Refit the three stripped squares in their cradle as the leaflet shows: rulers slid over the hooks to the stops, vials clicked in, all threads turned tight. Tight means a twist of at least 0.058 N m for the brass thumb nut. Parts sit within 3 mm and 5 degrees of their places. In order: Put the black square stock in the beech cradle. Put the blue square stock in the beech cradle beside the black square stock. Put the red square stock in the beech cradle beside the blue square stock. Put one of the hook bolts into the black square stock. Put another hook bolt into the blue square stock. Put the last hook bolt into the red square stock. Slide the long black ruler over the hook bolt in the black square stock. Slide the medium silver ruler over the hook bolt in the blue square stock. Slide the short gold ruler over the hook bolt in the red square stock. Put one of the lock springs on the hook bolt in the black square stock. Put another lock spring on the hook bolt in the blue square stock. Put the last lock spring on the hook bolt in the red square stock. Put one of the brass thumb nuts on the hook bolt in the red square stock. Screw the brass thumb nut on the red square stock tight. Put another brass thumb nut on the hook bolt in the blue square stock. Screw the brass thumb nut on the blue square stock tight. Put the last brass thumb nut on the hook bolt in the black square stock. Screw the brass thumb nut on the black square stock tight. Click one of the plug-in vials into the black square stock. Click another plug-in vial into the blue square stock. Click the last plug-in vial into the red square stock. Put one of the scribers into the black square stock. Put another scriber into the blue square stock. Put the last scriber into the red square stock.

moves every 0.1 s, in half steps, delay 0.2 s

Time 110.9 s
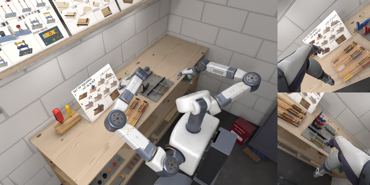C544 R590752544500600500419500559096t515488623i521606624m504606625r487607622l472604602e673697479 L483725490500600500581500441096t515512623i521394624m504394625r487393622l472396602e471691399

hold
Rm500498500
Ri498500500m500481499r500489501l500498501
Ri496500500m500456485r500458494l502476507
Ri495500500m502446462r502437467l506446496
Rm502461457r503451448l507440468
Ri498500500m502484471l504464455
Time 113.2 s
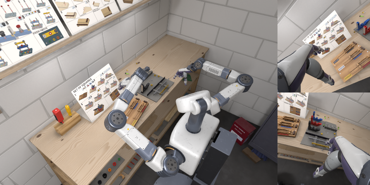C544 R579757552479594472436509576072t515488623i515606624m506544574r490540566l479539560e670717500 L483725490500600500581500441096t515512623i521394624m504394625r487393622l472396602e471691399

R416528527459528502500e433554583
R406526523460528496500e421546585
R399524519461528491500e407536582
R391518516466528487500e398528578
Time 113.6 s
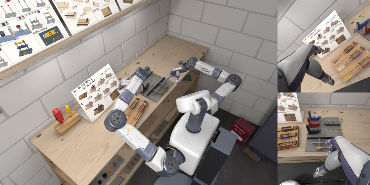C544 R564761557468582452450528582072t515488623i515606624m506544574r490540566l479539560e658729516 L483725490500600500581500442096t515512623i521394624m504394625r487393622l472396602e471691399

R388512509469528482500e389516570 Le500500500
R385504505474528477500e378502562
R387494503481530472500e376482554 Le500498500
R394496500490532470500e376474542
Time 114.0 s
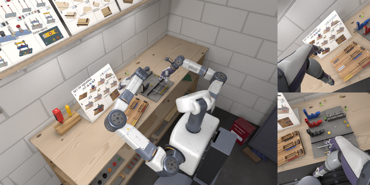C544 R543765559465572440470552580072t515488623i515606624m506544574r490540566l479539560e636732530 L483725490500600500581500442096t515512623i521394624m504394625r487393622l472396602e471691399

R403494498498532467500e378460530
R411494497505530464500e378456520
R423494498511530461500e382446508
R436496502518528461500e386444499
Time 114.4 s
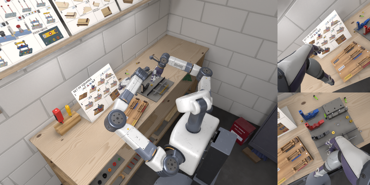C544 R523764559468575442498560580072t515488623i515606624m506544574r490540566l479539560e612725537 L483725490500600500581500442096t515512623i521394624m504394625r487393622l472396602e471691399

R450492507524528462500e398440489
R461486511529528465500e406440482
R471478515533526468500e413444477
R479472516534524472500e426448474
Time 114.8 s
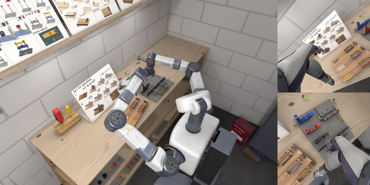C544 R511763561480588457528547584072t515488623i515606624m506544574r490540566l479539560e592714535 L483725490500600500581500442096t515512623i521394624m504394625r487393622l472396602e471691399

R484466517533522474500e434452471
R488462518532520480500e444456471
R491462517530518483500e452464473
R493464513527516489500e464468475
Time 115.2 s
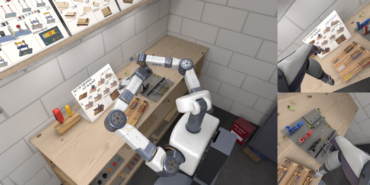C544 R508757565492598480549521585072t515488623i515606624m506544574r490540566l479539560e579705530 L483725490500600500581500442096t515512623i521394624m504394625r487393622l472396602e471691399

R496468509522512490500e473478481
R499476508516508493500e480484486
R499488504e489490492
R500496502502502498500
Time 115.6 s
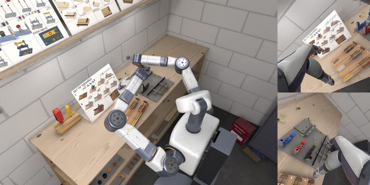C544 R507751568499600498558502582072t515488623i515606624m506544574r490540566l479539560e573700526 L483725490500600500581500442096t515512623i521394624m504394625r487393622l472396602e471691399

hold
hold
hold
hold
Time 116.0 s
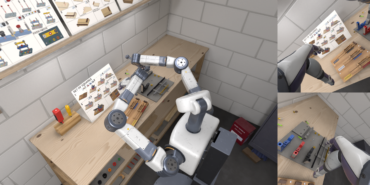C544 R507749569500600500559500581072t515488623i515606624m506543574r490540566l479539560e572699525 L483725490500600500581500441096t515512623i521394624m504394625r487393622l472396602e471691399

L506502503503500496500
L511506506504500491500
L521510508507500483500e497502495
L528512512511498476500e496498491
L540512514514498468500e496498489
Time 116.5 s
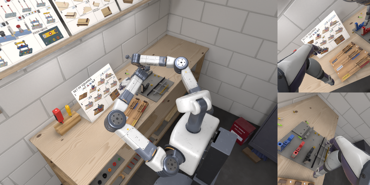C544 R507750569500600500559500581072t515488623i515606624m506544574r490540566l479539560e572699525 L485726491506600502581497441096t515512623i521394624m504394625r487393622l472396602e471692399

L550512516518496461500e492504490
L560510517519494453500e490506488
L566506519521490445500e488504486
L572500520520488437500e489504484
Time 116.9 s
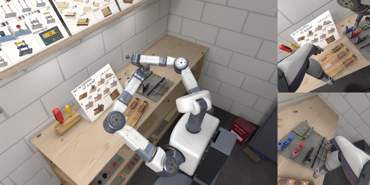C544 R507750568500600500559500581072t515488623i515606624m506544574r490540566l479539560e572699525 L496728495530594514580483443096t515512623i521394624m504394625r487393622l472396602e469692397

L576490519520482426500e487506481
L578478517518478418500e487508481
L574462516515472409500e486508479
L566450517512468403500e484508477
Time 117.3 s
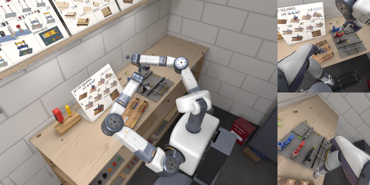C544 R507750569500600500559500581072t515488623i515606624m506544574r490540566l479539560e572699525 L512726499566569530571454447096t515512623i521394624m504394625r487393622l472396602e467693394

L554436518510464394500e484510477
L535426519505460387500e483512474
L511420518500456382500e483512472
L484418519495452377500e483512470
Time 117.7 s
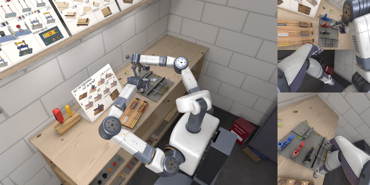C544 R507750568500600500559500581072t515488623i515606624m506544574r490540566l479539560e572699525 L523712503585511552538418456096t515512623i521394624m504394625r487393622l472396602e464694389

L458416518492450370500e483512470
L434416516491448366500
L413420510490450362500
L398428501489450355500
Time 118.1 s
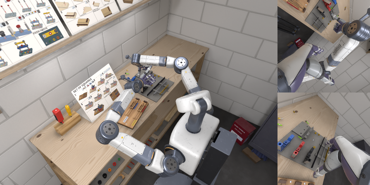C544 R507749569500600500559500581072t515488623i515606624m506544574r490540566l479539560e572699525 L516694508546455576474411463096t515512623i521394624m504394625r487393622l472396602e462696384

L386440490489452353500
L379460481491452354500
L379484471493454354500
L387512462494454358500e491512474
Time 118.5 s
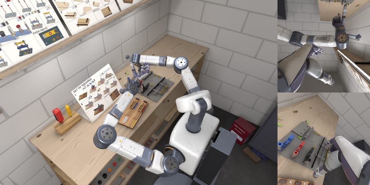C544 R507750569500600500559500581072t515488623i515606624m506544574r490540566l479539560e572699525 L491681507468454583422463449096t515512623i521394624m504394625r487393622l472396602e460696378

L395536452495454365500e493508472
L409554444496452371500e495504473
L424566437497450377500e495502475
L438574431496446383500e496502477
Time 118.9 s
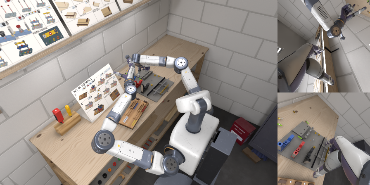C544 R507750569500600500559500581072t515488623i515606624m506544574r490540566l479539560e572699525 L469689498425510566439530426096t515512623i521394624m504394625r487393622l472396602e458698372

L453578428496444391500e496502479
L465576426499444400500e498502479
L475570426501444411500e498500479
L483562428498446422500e497502481
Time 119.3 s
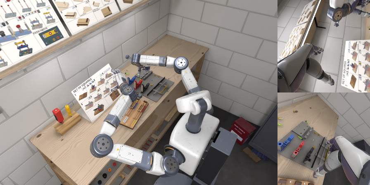C544 R507749569500600500559500581072t515488623i515606624m506544574r490540566l479539560e572699525 L459706483436566539502552415096t515512623i521394624m504394625r487393622l472396602e457699368

L492552433496450434500e499500485
L497546438496454444500e498502487
L502536445497458453500e500500490
L503530450495462460500
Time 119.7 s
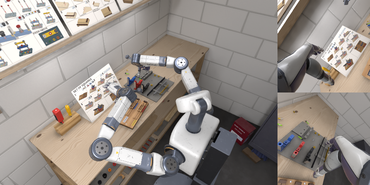C544 R507750568500600500559500581072t515488623i515606624m506544574r490540566l479539560e572699525 L458718469464591520553538424096t515512623i521394624m504394625r487393622l472396602e457700364

L506524458496468469500
L504518466496474477500
L505514474497482483500
L501508484498488489500
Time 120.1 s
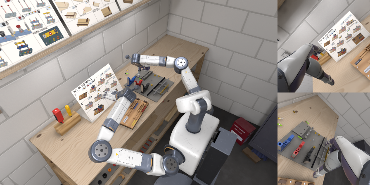C544 R507750568500600500559500581072t515488623i515606624m506544574r490540566l479539560e572699525 L459724460482598512576522438096t515512623i521394624m504394625r487393622l472396602e456700362

L501504492
hold
L500500500498500500500
hold
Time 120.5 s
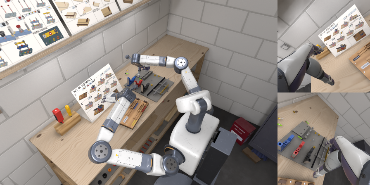C544 R507750568500600500559500581072t515488623i515606624m506544574r490540566l479539560e572699525 L460725457486598511580518442096t515512623i521394624m504394625r487393622l472396602e456701362

hold
R500522500t500506502i500494502
R500546500t500512502i500489502
R500576500t500511501i500488501
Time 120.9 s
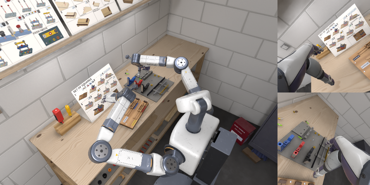C544 R507750568500600500559500581070t515489623i515604624m506544574r490540566l479539560e572699525 L460725457486599510580517442096t515512623i521394624m504394625r487393622l472396602e456700362

R500588502t500511500i500489500
R502594500t500509499i500490499e498534512
R500586500t500510500i500489500
R500568498t500511500i500488500
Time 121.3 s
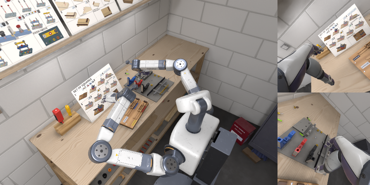C544 R507767569500600500559500581046t515504625i515588625m506544574r490540566l479539560e572706528 L460725458486599510580517442096t515512623i521394624m504394625r487393622l472396602e456700362

R500548500t500511500i500488500
R500524500t500510500i500495500
Rt500498500
Rt501507499i501489498m500500499r500500499l500501499
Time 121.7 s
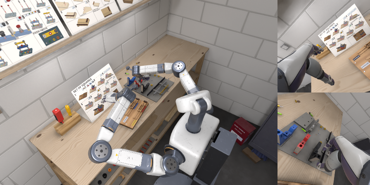C544 R507777569500600500559500581026t515518625i515574625m506543574r490540566l479539560e571711529 L460725457486599510580517442096t515512623i521394624m504394625r487393622l472396602e456700362

Rt500503500i500497500m500500501r500501500
Rt501514498i501488498m500500499r500500499
R500508502t499500500i499504501m500500501r500500501l500500501
R500524502t499498500
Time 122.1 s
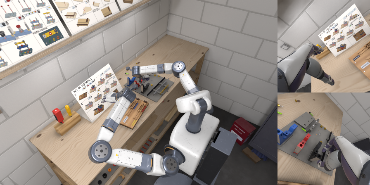C544 R507777568500600500559500581017t516523624i516568625m506543574r490540566l479540559e571711529 L460725457486599510580517442096t515512623i521394624m504394625r487393622l472396602e456700362

R500534502500500502500
R498528502
R500520502
R500516500
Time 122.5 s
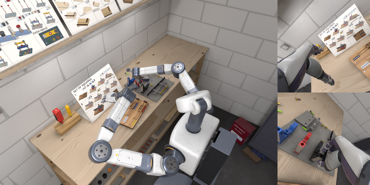C544 R507782569499600500559501581021t515522624i515572626m506543575r490540567l479539560e571713530 L460725458486599510580517442096t515512623i521394624m504394625r487393622l472396602e456700362

R500512500
hold
R500502500
hold
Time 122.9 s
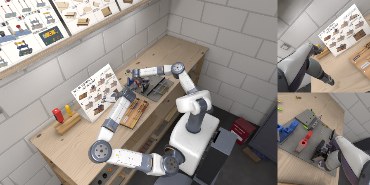C544 R507784569499600500559501581021t515522624i515572626m506543575r490540567l479539560e570714530 L460725457486599510580517442096t515512623i521394624m504394625r487393622l472396602e456700362

Rt500505500i500494500
hold
Rt500505500i500494499
Rt500504500i500494499
Rt500503500i500495500
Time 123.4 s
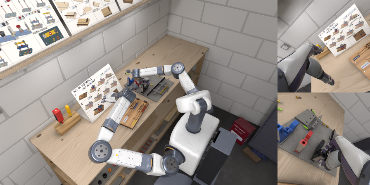C544 R507784569499600500559501581013t515526624i515567626m506543575r490540567l479539560e571714530 L460725457486599510580517442096t515512623i521394624m504394625r487393622l472396602e456700362

Rt500503500
Rt500504500i500496500
Rt500504500i501495500
Rt500504500i501495500
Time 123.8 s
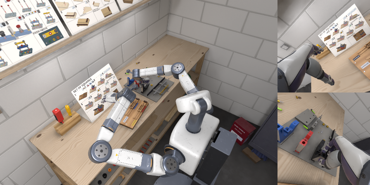C544 R507784569499600500559501581007t515530624i516561626m506543575r490540567l479539560e571714530 L460725457486599510580517442096t515512623i521394624m504394625r487393622l472396602e456700362

Rt500501500i500498500
Rt501514495i502485494m500500498r500500498l500500498
Rt503528488i505472486m500500497r500500497
Rt504537481i507465479m500500497r500500497l501500497
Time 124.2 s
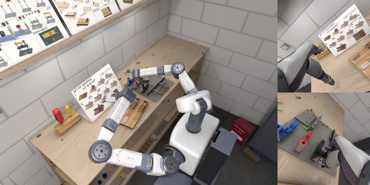C544 R507784569499600500559501581004t515532624i516559626m506543574r490540566l479539560e571714530 L460725457486599510580517442096t515512623i521394624m504394625r487393622l472396602e456700362

Ri507466480m500500497r500500497
R500496500i507466480m500500497r500500497l501500498
R500490500t505536482i507465480m500500497r500500497l500500498
R498482500m500500497r500500497l500500498
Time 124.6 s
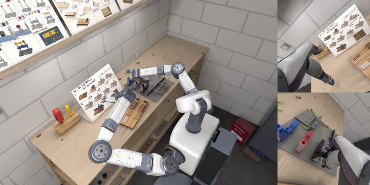C544 R507784569499600500559501581002t515534624i516558625m506544570r490540562l479539556e571714530 L460725457486599510580517442096t515512623i521394624m504394625r487393622l472396602e456700362

R500478500e501484496
R500474500m500500497r500501497l500501498
R500474500
R500478500m500500497l500501498
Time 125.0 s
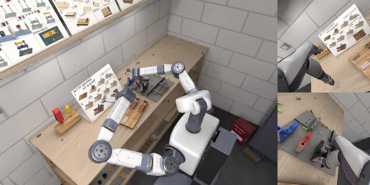C544 R507781569499600500559501581002t515534624i516558625m506544567r491540559l479540554e571712529 L460725458486599510580517442096t515512623i521394624m504394625r487393622l472396602e456701362

Rm500500497r499501498l500501498
hold
hold
R485484483502498498500m500501499r500502499
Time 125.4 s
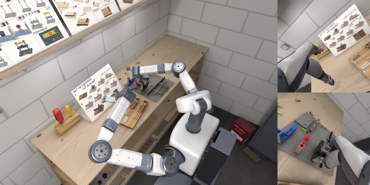C544 R507778569499600499559501581002t515534624i516558625m506544563r490541556l478541551e571711529 L460725458486599510580517442096t515512623i521394624m504394625r487393622l472396602e456700362

R468470465502496498500
R442466440502494500500
R427472423502492500500e441484468
R415482413502490498500e429488458
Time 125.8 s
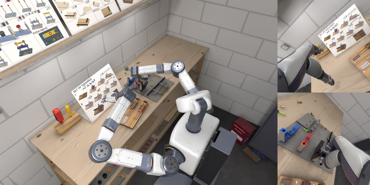C544 R501774563500600501557500582002t515534624i516558625m506545562r490543556l478541551e567709527 L460725458486599510580517442096t515512623i521394624m504394625r487393622l472396602e456700362

R413486410502490498500e423494453 L500502500
R411494410502492498500e422506449
R413500410502492500500e423508445
R418508415502492500500e425512443
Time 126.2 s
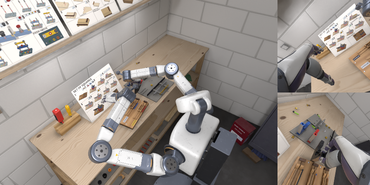C544 R485771546500600502552498586002t515534624i516558625m506545562r490543556l478541551e553708518 L460725458486599510580517442096t515512623i521394624m504394625r487393622l472396602e456701362

R427512423502492500500e433516445
R448520443502494500500e451518458
R466524463500496500500
R485516485500498500500
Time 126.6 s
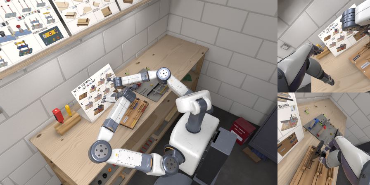C544 R470773531500600503548497588002t515534624i516558625m506545562r490543556l478541551e540711508 L460725457486599510580517442096t515512623i521394624m504394625r487393622l472396602e456700362

hold
hold
hold
hold
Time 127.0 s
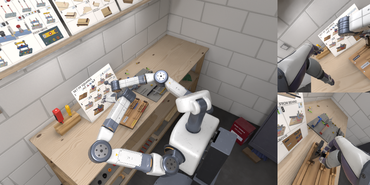C544 R469775529500600503547497588002t515534624i516558625m506545562r490543556l478541551e538713506 L460725458486599510580517442096t515512623i521394624m504394625r487393622l472396602e456700362

R500502500
R500506502500498500500
R500514502
R500518500
R500520498
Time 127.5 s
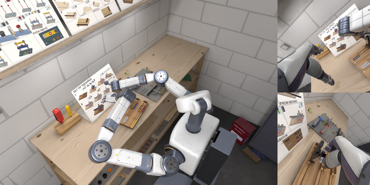C544 R468777530500600503546497589002t515534624i516558625m506545562r490543556l478541551e538713507 L460725458486599510580517442096t515512623i521394624m504394625r487393622l472396602e456700362

R500516498502500498500
hold
hold
R500500500
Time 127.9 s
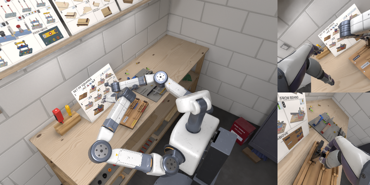C544 R468780529501600504546496589002t515534624i516558625m506545562r490543556l478541551e537715506 L460725458486599510580517442096t515512623i521394624m504394625r487393622l472396602e456700362

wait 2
Rt502519493i503481492
Rt500499500i500499500
Rt500498500i500502500
Rt500496500i500504500
Rt500491500i499510500m500500502r500499502l500499501
